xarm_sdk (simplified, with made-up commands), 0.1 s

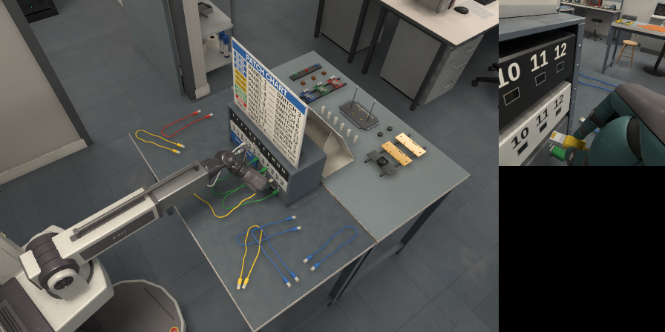R 815 -234 136, 51 -8 -86, -8 -100 5, 0, tips 17 37 123, 18 60 122, 7 32 70, -8 29 64, -17 31 56. Base. Camera 138 -742 1400, 44 40 -80, 67 -74 0
arm.set_servo_cartesian([815.4, -233.7, 135.7, 176.8, -31.0, -3.0])
arm.set_gripper_position(0)
arm.move_thumb(17.0, 37.3, 122.7)
arm.move_index(17.9, 60.3, 122.0)
arm.move_middle(6.6, 32.4, 70.0)
arm.move_ring(-7.7, 28.8, 63.7)
arm.move_little(-16.9, 31.2, 56.0)
base.move(0.0, 0.0, 0.0)

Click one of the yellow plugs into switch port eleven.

arm.set_servo_cartesian([815.5, -234.0, 135.8, 176.8, -31.0, -3.0])
arm.move_thumb(16.5, 50.4, 117.7)
arm.move_index(17.7, 49.0, 118.9)
arm.move_middle(6.5, 32.1, 70.4)
arm.move_ring(-8.6, 29.0, 62.1)
arm.move_little(-16.1, 31.2, 56.5)
base.move(0.1, 0.0, 0.0)
